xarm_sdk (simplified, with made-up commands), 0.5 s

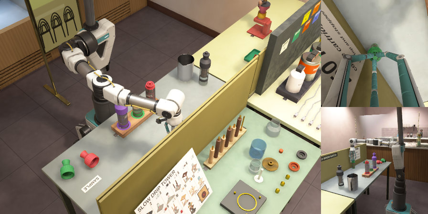R 758 -136 133, 1 0 -100, -50 87 0, 8, tips 0 -8 198, 9 6 198, -11 6 198. Base. Camera 1442 -987 1546, -46 50 -73, 75 67 -1
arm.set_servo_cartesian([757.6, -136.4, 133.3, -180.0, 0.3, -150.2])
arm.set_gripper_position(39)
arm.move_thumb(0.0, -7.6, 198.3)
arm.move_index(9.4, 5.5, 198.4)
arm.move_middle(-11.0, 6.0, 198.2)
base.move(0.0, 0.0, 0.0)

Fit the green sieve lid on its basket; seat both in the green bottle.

arm.set_servo_cartesian([693.9, -124.4, 209.1, -180.0, 0.3, -150.1])
arm.set_gripper_position(0)
arm.move_thumb(0.0, 5.9, 193.7)
arm.move_index(-7.2, -3.4, 191.6)
arm.move_middle(5.5, -3.6, 191.4)
base.move(0.4, 0.1, 0.0)
